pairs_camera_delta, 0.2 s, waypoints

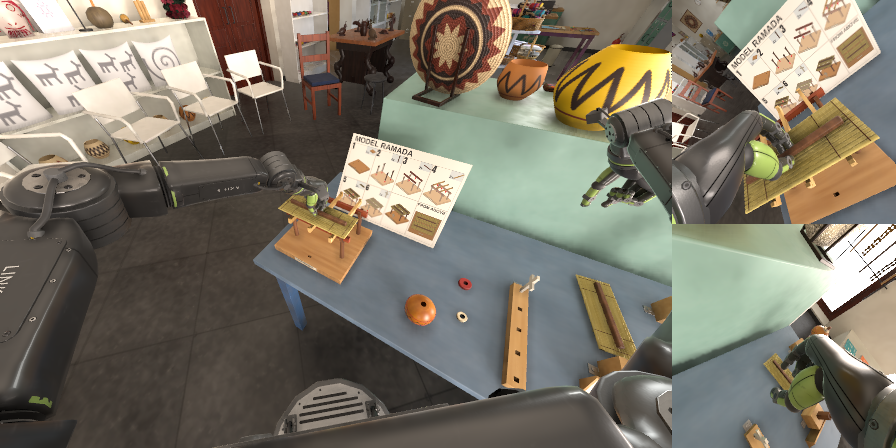R 644 -54 551, -1 67 74, 100 5 -3, 19, tips 15 23 124, 15 71 125, 6 43 74, -10 40 66, -22 39 60. L -57 -43 673, -1 66 75, -53 64 -56, 7, tips 15 -36 124, 23 -58 125, 7 -58 125, -10 -43 56, -21 -40 53. Base. Head -8 48. Camera 1422, 0 -67 -74

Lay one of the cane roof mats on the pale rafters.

R: position x=+0 y=+0 z=+0 thumb thumb_x=+0 thumb_y=+0 thumb_z=+0 index index_x=+0 index_y=+0 index_z=+0 middle middle_x=+0 middle_y=+0 middle_z=+0 ring ring_x=+0 ring_y=+0 ring_z=+0 little little_x=+0 little_y=+0 little_z=+0 | L: position x=+0 y=+2 z=+5 rotation rx=+0.0 ry=+0.2 rz=-0.1 grip=-7 thumb thumb_x=+1 thumb_y=-16 thumb_z=-5 index index_x=-1 index_y=+8 index_z=-3 middle middle_x=+0 middle_y=+8 middle_z=-4 ring ring_x=+0 ring_y=+0 ring_z=+0 little little_x=+1 little_y=+0 little_z=+0 | base forward=+0 left=+0 turn_left=+0.0
